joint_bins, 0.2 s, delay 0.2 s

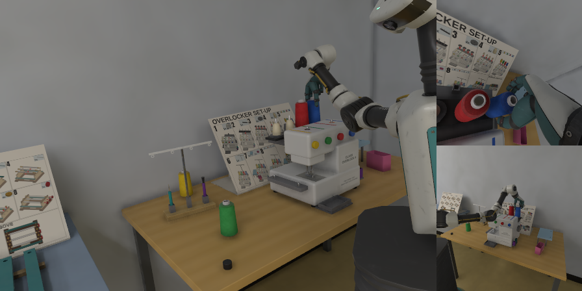R joints 74 61 61 16 -99 16, 414 -752 1068, -1 0 -100, 51 -86 0, 64, tips 15 7 124, 24 86 126, 6 86 126, -10 40 66, -21 40 59. Torso joints 222. Base. Camera 139 687 1277, 45 -86 -25, -89 -44 -10

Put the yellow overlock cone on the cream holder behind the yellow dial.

162 114 104 106 136 106 176 128 128 128 128 128 128 128 128 128 128 128 128 128 128 128 128 128 128 128
